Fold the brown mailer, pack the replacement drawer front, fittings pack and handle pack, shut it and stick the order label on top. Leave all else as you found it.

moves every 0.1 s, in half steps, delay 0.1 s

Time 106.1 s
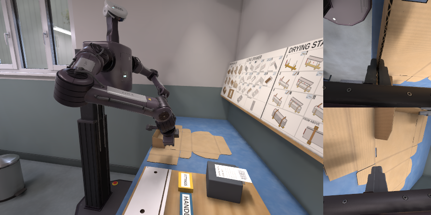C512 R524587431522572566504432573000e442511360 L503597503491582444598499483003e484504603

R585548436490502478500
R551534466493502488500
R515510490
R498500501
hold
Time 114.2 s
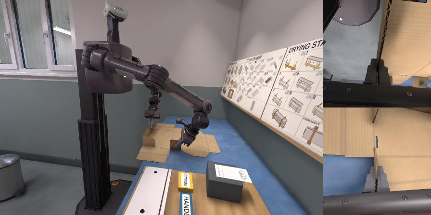C512 R529601450453580536515467593002e499504411 L488597506491582444599500483003e476501607

R489490498496500465500e462484397 L502498495
R490490497493500458500e457484407 L506498493
R496490500493498452500e452486417 L513498495
R500492500495498451500e453492432 L518500496
R504494500494498449500e456494444 L523498494
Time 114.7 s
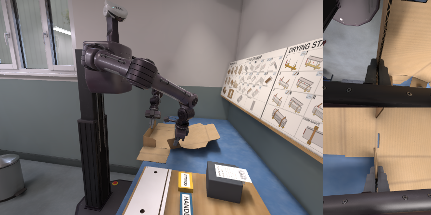C512 R527598449486594531503469595002e488500386 L490597505490582444599500483003e477501607

R506494500492498450500 L525498493
R506498498491498448500 L527498492
R506500498494498449500 L527498492
R504502499492498450500 L525498493
R504504500492498450500e469516480 L523498492
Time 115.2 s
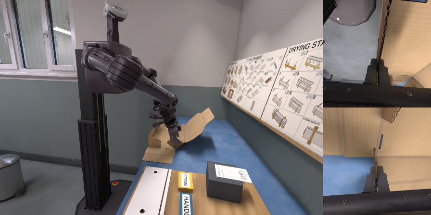C512 R529597449531592524491478597002e476500373 L497597504490582444599500483003e480503605

R503506501493498452500 L521498494
R501508502493498453500 L519498495
R496510501493498458500 L513498495
R492512501494498462500e490538508 L507500495
R490512502493498464500e494550517 L502500495
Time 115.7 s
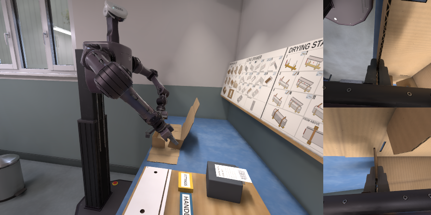C512 R530597449567572518484491598002e468506369 L502597503490582444599500483003e483504603

R488512502494498466500e496556525
R490512502494498472500e496552525
R490510502495498481500e497540520 L497502499
R494510502497498491500e493526511
R496510501e491514503 L498502501
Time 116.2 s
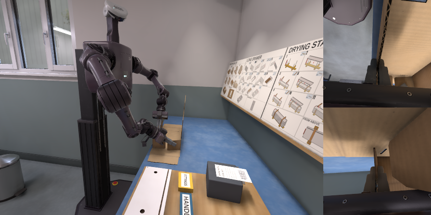C512 R528599449583554515483499599002e467519374 L503597503491582443599499483003e483504603

Re494510502
hold
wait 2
L498502501501500502527
hold
hold
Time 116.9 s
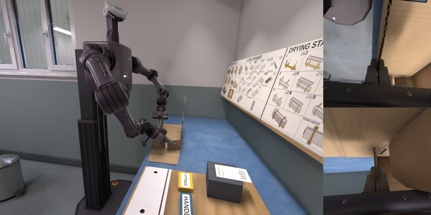C512 R528599449583554515483499599002e465520374 L503597503491582443599499483003e483504603

hold
hold
hold
L502480510499498503500
L506446534498492505500
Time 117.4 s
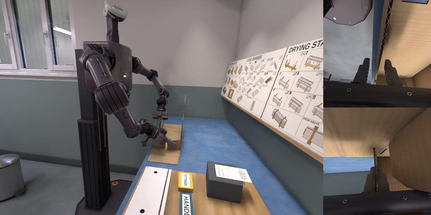C512 R528599449583554515483499599002e465520374 L503597503490582443599501483030e483505603

L506434557499480515495
R496510501497496499500 L500456568500462530500
L493482573499448543488
L487496575499442549500
L487500573500440551493
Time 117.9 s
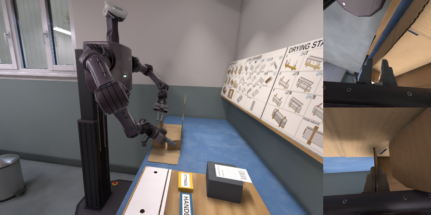C512 R528599449583554515483499599002e465520374 L503586520489579439595526516018e471493611

L488500571500438551500
L489506564500438551497
L492522558501440553500
L493542551501440555495
L495562549504440556500
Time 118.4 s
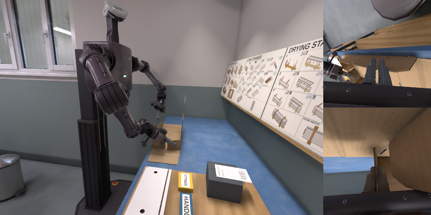C512 R528599449583554515483499599002e465520374 L501590539488573432548564560000e461485614

L512562532504454545500
L546540502501478525500
L573516477502494512500e556540479
L577504467504500511500
L568500453503500514500
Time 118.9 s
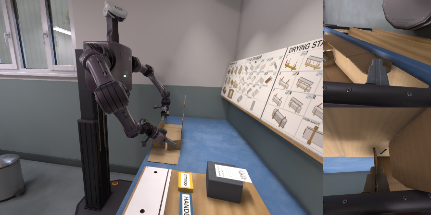C512 R528599449583554515483499599002e465520374 L512601541485570430509571570000e471494611

L548500435503500514500
L525498423503500514500
L495498417504500516500
L466498425504500516500
L439498439503500514500
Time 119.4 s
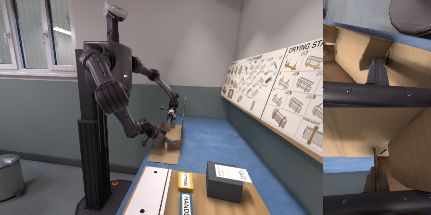C512 R528599449583554515483499599002e465520374 L519601523475569432498570572000e485503602

L439498461502500512500
L465498481
L500480504499500496500
L524444531497500486500
L544428554496500478500
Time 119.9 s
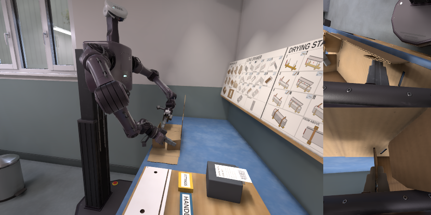C512 R528599450583554515482499598002e465520374 L511598517472569433495569572000e484504602

L556442571496500478500
L568462579497500480500
L579478580497500482500
L587488568496502484500
L597500549496502484500e543510478
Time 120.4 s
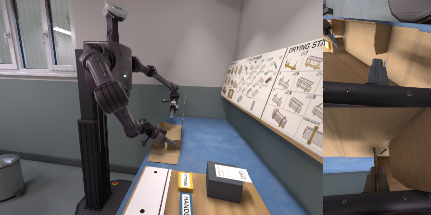C512 R528599450583554515483499598002e465520374 L529586538486571431509571570000e477495608

L606516533497500480500e555516469
L603536524499498479500
L585552500499498481500
L563562457498500484500
L538554441498500490500
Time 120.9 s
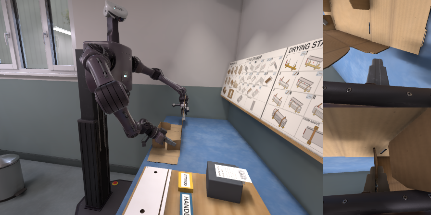C512 R528599450583554515483499598002e465520374 L556594543498570428521570568000e490501599

L514528463
L500506489501498497500
hold
hold
hold
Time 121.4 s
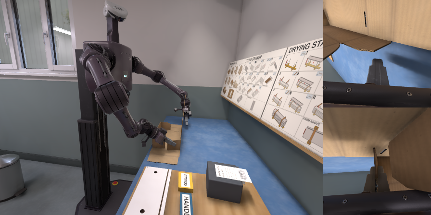C512 R528599450583554515483499598002e465520374 L559600537500569428524570568000e495506594

hold
L497498497
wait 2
L464502494500500496500
L426506489499500492500
L410502488498500488500
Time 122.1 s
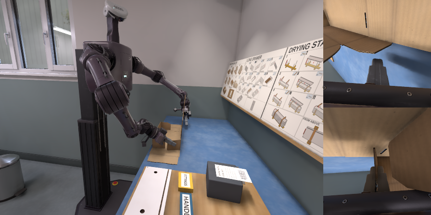C512 R528599450583554515483499598002e465520374 L556600536501570428524570568000e492506596

L417498484497500482500
L429498464497500480500
L442498442495500481500
L468498425495500481500
L495498417497502480500e513518489
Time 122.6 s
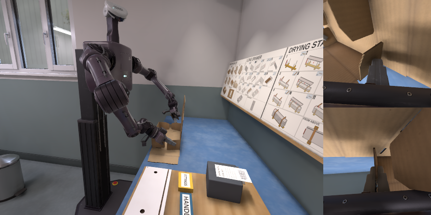C512 R527599450582555516482498598002e465519373 L536601528512566426535567566000e477502607

L523498419496502478500e528526479
L543498431496500478500
L532500460
R500512500496498495500 L507492491
L483460528503500508500
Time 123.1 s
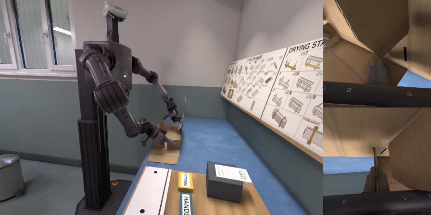C512 R527599449583554515483498599002e465519373 L541601510523561424546562564000e482509602

L467430561504500516500
L469430588504500516500
L478446606506498515500
L486464616506498515500
L489480621505500513500
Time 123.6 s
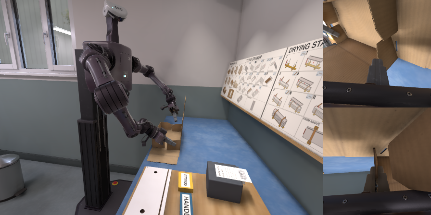C512 R527599449583554515483499599002e465520374 L535587528517566427539564566000e471494611

L496502621504500511500
L500522620504500511500
L504542614504500511500
L509550599504498511500
L505534560
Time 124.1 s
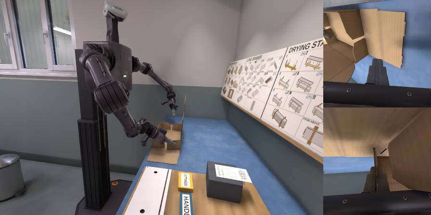C512 R527599449583554515483499599002e465520373 L535589561510570430532565569000e467490612

hold
L497500499
hold
L499502498503500501500
R499512498506498493500e487514500 L501520502505500507500
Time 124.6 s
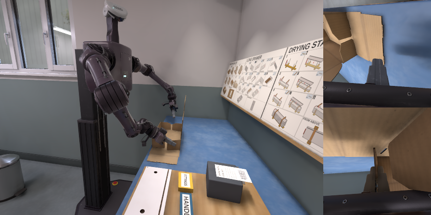C512 R527599449583554515483499599002e465520374 L536594568508571430529565570000e470493611

R499512496514498493500e473518495 L503536503506500511500
R497512492516498492500 L500542496506500511500
R497512492514498493500 L498538488503500508500
L493528475
R497512499500498496500 L490516461499502498500
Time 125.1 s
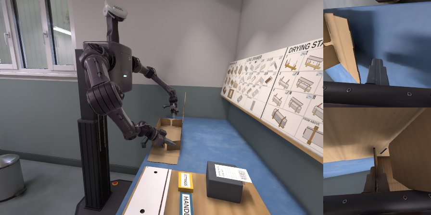C512 R527599448584550522483486597002e460520371 L536603568502574433524564572000e475499608

L488506451495502493500
R497512499496498495500 L492498450491502493500
R499510503489498498500 L490496457491502493500
R500510504480498499500 L493492464490502491524
R500510504478498499500 L497472480493500492500
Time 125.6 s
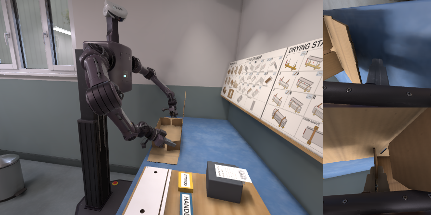C512 R527599449584550522482487598002e460520371 L534605556504570429529567568000e474500608

R500510504478498499500 L498452488496500495540
L495448481500500496540
L494454466500500496539
L492460456499500496500
L490468450499500496515
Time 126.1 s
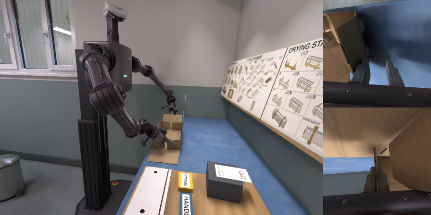C512 R528599450583554516483497598002e461521373 L533594550508568427532567566042e470494611

L489478447499500496500
L489488442499500496500
L491494441498502494500
L491498441500502494500
L492504443504498494500
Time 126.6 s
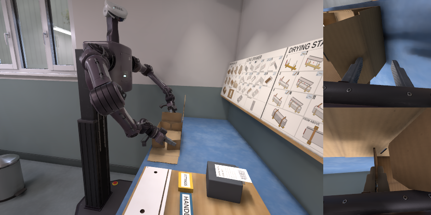C512 R528599450583554516482498598002e462521373 L531589536511566426535567565057e469493611

L492510445509496495497
L495512453515496494500e519510493
L497512458521494492500
L502510471524490491500
L501510487526488490500
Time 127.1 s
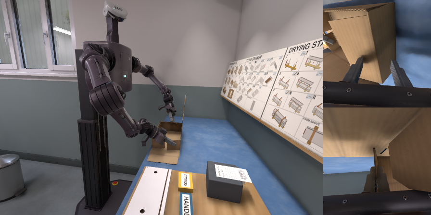C512 R527599449583554515483498599002e461521372 L530591524518573434536558573054e472496610

L503506497517492494500
hold
hold
R498512501497498497500 L501502502502500499500
L501502502504498499500
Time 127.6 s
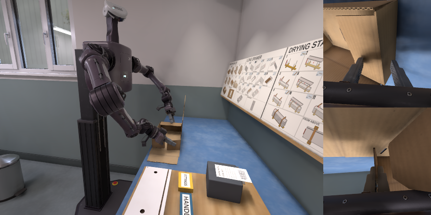C512 R527599449583554515483498599002e462521373 L530592522524579444534547581054e473497610

L502504499511494496500
L502506499519492493497
L502506499523490492497
L502510499523490492500
L504512499522490490500
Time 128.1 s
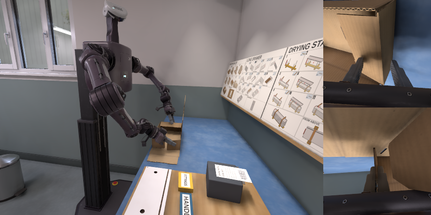C512 R527599449583554515483499599002e462521373 L530593522530584455531536588054e474498609

L504516500521488488493
L504520500520488486500
L503524501520490484493
L503526501517490483500
L503528503515490484488
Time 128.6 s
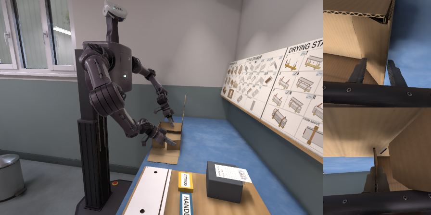C512 R527599449583554515483499599002e462522373 L532597521544586475525515596041e478504606

L505528507515488484500
L504528505513490484494
L506520511509494490496
L505514513
L504512516
